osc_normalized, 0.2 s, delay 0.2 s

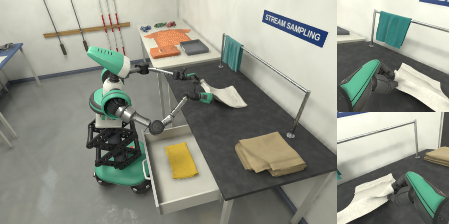R 781 -159 922, 60 55 -58, 74 -67 13, 0, tips 15 36 125, 21 50 126, 4 49 126, -13 47 121, -28 49 110. L 779 65 922, 61 -55 -57, -73 -67 -13, 0, tips 16 -38 125, 21 -53 126, 2 -52 126, -13 -47 122, -27 -49 110. Base. Camera 199 -1361 1830, 15 77 -62, 97 -25 -7

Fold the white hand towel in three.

[-0.106, 0.003, -0.043, -0.001, 0.162, -0.011, 1.00, 0.000, 0.000, 0.000, 0.000, 0.000, 0.000, 0.000, 0.000, 0.000, 0.000, 0.000, 0.000, 0.000, 0.000, 0.000, -0.102, -0.008, -0.048, -0.004, 0.162, 0.004, 1.00, 0.000, 0.000, 0.000, 0.000, 0.000, 0.000, 0.000, 0.000, 0.000, 0.000, 0.000, 0.000, 0.000, 0.000, 0.000, 0.000, 0.000, 0.000]
